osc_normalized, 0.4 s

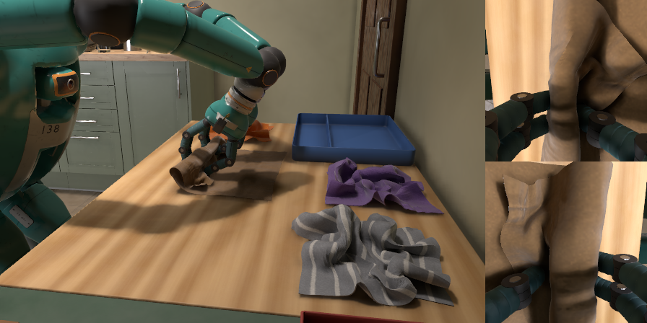R 487 -66 37, -56 0 -83, -83 0 56, 35, tips 0 -26 145, 12 26 146, -12 25 146. L 491 55 36, -56 0 -83, 83 -1 -56, 13, tips 0 13 144, 12 -15 146, -12 -18 146. Base. Camera 710 -861 318, -15 93 -32, 99 16 -1

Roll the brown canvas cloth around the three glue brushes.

[-0.024, -0.001, -0.001, 0.000, 0.000, 0.000, 0.69, 0.000, 0.000, 0.000, 0.000, 0.000, 0.000, 0.000, 0.000, 0.000, -0.027, 0.000, 0.001, 0.000, 0.000, 0.000, 0.78, 0.000, 0.012, 0.004, 0.000, -0.015, 0.015, 0.000, -0.006, 0.005, 0.014, 0.000, 0.000]
